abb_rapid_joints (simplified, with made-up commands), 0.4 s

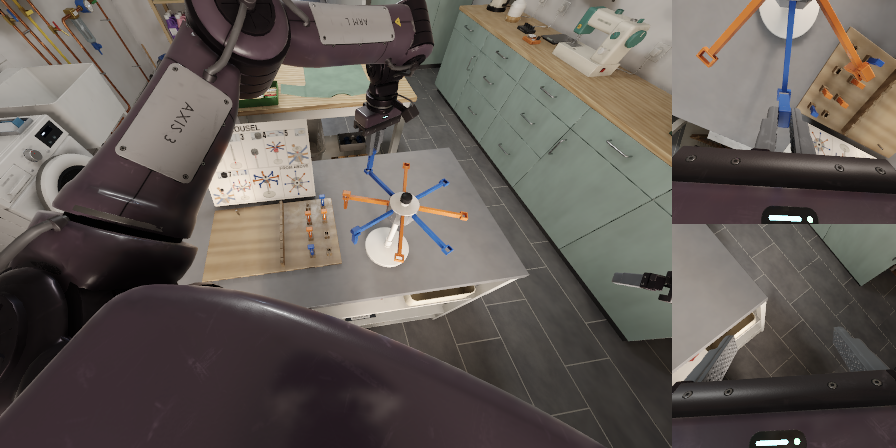R joints 27 119 -32 129 -51 -9 123, 431 -466 1224, 51 -23 -83, -12 -97 20, 110. L joints 113 4 -131 52 -73 41 10, 633 118 1199, 0 0 -100, -81 59 0, 13. Torso joints 912. Base. Head 22 57. Camera 121 23 1610, 50 20 -84, 37 -93 0
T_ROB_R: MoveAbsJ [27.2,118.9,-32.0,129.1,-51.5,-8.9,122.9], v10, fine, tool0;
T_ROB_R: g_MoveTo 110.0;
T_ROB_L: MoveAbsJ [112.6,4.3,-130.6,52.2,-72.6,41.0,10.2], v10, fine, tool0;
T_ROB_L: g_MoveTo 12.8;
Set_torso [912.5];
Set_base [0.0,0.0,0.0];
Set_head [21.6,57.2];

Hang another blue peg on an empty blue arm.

T_ROB_L: MoveAbsJ [111.9,4.0,-131.3,50.9,-72.3,41.4,9.6], v20, fine, tool0;
T_ROB_L: g_MoveTo 0.0;
Set_head [21.8,57.2];
